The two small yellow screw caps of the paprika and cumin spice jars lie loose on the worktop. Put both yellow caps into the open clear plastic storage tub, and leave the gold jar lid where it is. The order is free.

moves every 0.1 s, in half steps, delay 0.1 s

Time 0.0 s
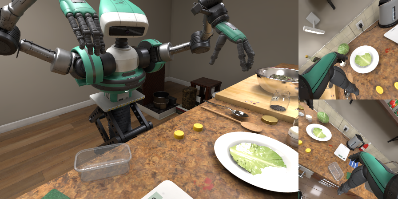C524 R457520382501600500567499425096t515488623i521606624m504606625r487607622l472604602e369517418 L564538405500600500432500574096t515512623i521394624m504394625r487393622l472396602e563531497

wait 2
Ri501500500r500489501l500498501
Ri502500500m501500500r500458494l502476507
Rm502500500r502436467l506446496
Rm502500500r503448447l507438468
Ri501500500r502475456l504461454
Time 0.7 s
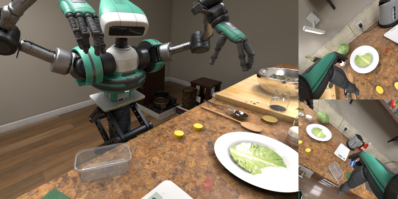C524 R457520382501600500567499425096t515488623i523605624m505606625r488564615l474579609e369517418 L564538405500600500432500574096t515512623i521394624m504394625r487393622l472396602e563531497

Rl502488462
hold
Ri500498501r500501495l501500494
R500514500500496500500t500506501i500491501m500494500
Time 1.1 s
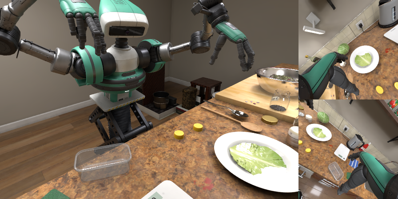C524 R457520382501600500567499425096t515488623i524605624m506606625r490539571l479539562e369517418 L564538405500600500432500574096t515512623i521394624m504394625r487393622l472396602e563532497

R500538500500492500500t500511501i500486501m500488500l500500499
R500564500500486500500t500512501i500488500m500488500
R500586500500482500500t500513500i500490499m500488500
R505598502500480500500t500512500i500496500m500488500
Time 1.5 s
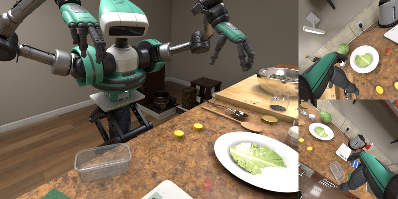C524 R457528382501600500571499429081t515498624i524592626m506596625r490540567l479539560e367524415 L564538405500600500432500574096t515512623i521394624m504394625r487393622l472396602e563532496

R509604504500480500500t500506500i500495500m500495500
R517604506500480500500t500504500m500495500
R525602509500478500500t500504500i500496500m500499500r500500499l500500499e545646454
R533598514498478501500t500511500i500495500m500496500r500500497l500500498e537614480
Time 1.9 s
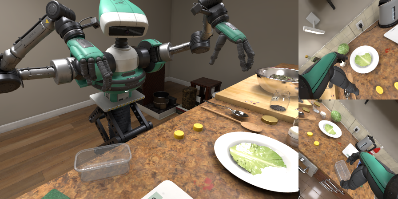C524 R458550382501600500580499440064t515507624i523586625m506587625r490540567l479539560e370552402 L564538405500600500432500574096t515512623i521394624m504394625r487393622l472396602e563532496

R540594519499480503500t500503500i500498500m500498500r500500499l501500500e525578495
R554584523500480500500t500498500i500501500m500499500e512536500
R566576527500480500500r500500501l500500501e504496495 L499498503
R571562529500480500500e524496482
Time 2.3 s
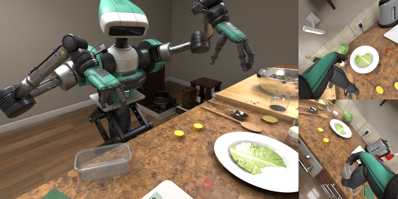C524 R467571385501600500588499453055t515513624i523583625m506584625r490540565l479539559e376570400 L564538405500600500432500574096t515512623i521394624m504394625r487393622l472396602e563531496

R574540525502484499500e556524469
R576526526501484497500
R586516532499482498500
R596508536499480498500
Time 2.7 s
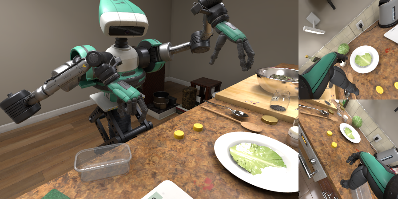C524 R483581391500600500594500466059t515510624i523584625m506584625r490540566l478539559e386574394 L564538405500600500432500574096t515512623i521394624m504394625r487393622l472396602e563531497

R599502538497480499500
R600502540498480501500
R599500538500480500500
R599500538501480497500
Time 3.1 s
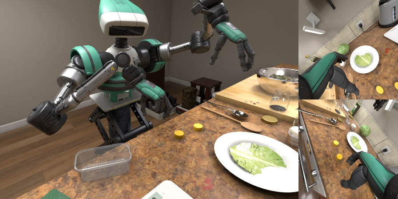C524 R504583399499600500598501480059t515510624i523584625m506584625r490540566l478539559e412581388 L564538405500600500432500574096t515512623i521394624m504394625r487393622l472396602e563531497

R598504537499480498500
R598510537499480498500
R597516535501482497500
R595524534501482497500
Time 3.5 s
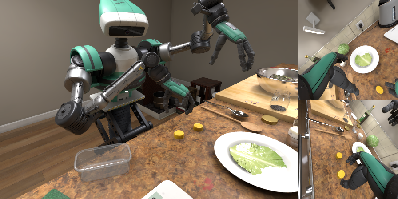C524 R526584407499600500600501496059t515510624i523584625m506584625r490540566l478539559e434581390 L564538405500600500432500574096t515512623i521394624m504394625r487393622l472396602e563531497

R585532528501484497500
R568542524501488497500
R545546516501494497500
R524544507
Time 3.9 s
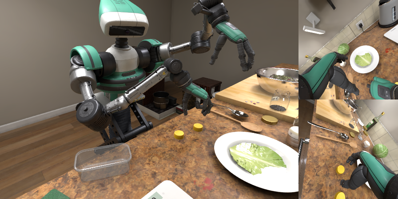C524 R545591414499600500600501508059t515510624i523584625m506584625r490540566l478539559e448582395 L564538405500600500432500574096t515512623i521394624m504394625r487393622l472396602e563531497

R510532501
R502520499
R501510497500500500500
hold
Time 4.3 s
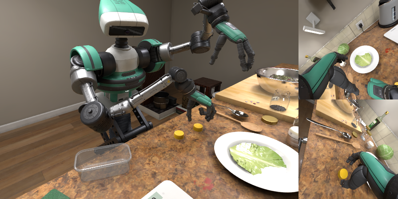C524 R548599415500600500600500508059t515510624i523584625m506584625r490540566l478539559e449585397 L564538405500600500432500574096t515512623i521394624m504394625r487393622l472396602e563531497

R500498500
hold
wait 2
R498508497t500501500i500499500m500499500
R496516493
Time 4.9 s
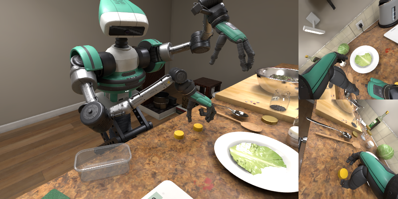C524 R548599415500600500600500509059t515510624i523584625m506584625r490540566l478539559e449585397 L564538405500600500432500574096t515512623i521394624m504394625r487393622l472396602e563531497

R496526493
R497532495i500499500
R499526498
R500516500
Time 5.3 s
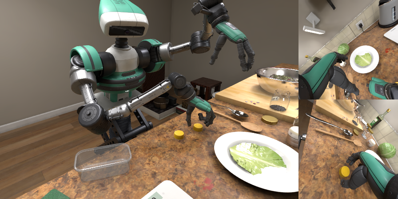C524 R547604414500600500600500508058t515510624i523583625m506583625r490540566l478539559e447587397 L564538405500600500432500574096t515512623i521394624m504394625r487393622l472396602e563531497

hold
hold
hold
hold
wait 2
